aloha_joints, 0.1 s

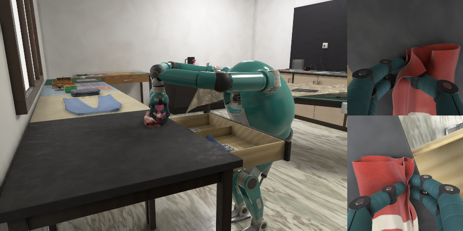R joints 122 51 -79 82 99 -91 -103, 583 -104 857, -1 -1 -100, -94 33 0, 1, tips 0 -7 141, 12 11 145, -12 10 145. L joints 119 39 -69 57 -91 97 26, 648 93 856, -1 0 -100, 95 -32 -1, 0, tips 0 4 140, 12 -9 145, -12 -5 144. Torso joints 336. Base. Camera 1080 1263 1188, -39 -89 -24, -92 40 -2
[2.074, 0.683, -1.205, 0.998, -1.587, 1.696, 0.453, 0.00, 0.000, 0.004, 0.140, 0.012, -0.009, 0.145, -0.012, -0.005, 0.144, 2.137, 0.896, -1.386, 1.426, 1.728, -1.582, -1.804, 0.01, 0.000, -0.007, 0.141, 0.012, 0.011, 0.145, -0.012, 0.010, 0.145, 0.336, 0.000, 0.000, 0.000]

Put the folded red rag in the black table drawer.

[2.102, 0.688, -1.195, 0.995, -1.582, 1.711, 0.452, 0.00, 0.000, -0.017, 0.127, 0.012, 0.014, 0.133, -0.012, 0.014, 0.133, 2.170, 0.901, -1.382, 1.405, 1.750, -1.610, -1.820, 0.00, 0.000, 0.015, 0.128, 0.012, -0.011, 0.135, -0.012, -0.011, 0.134, 0.336, 0.000, 0.000, 0.000]
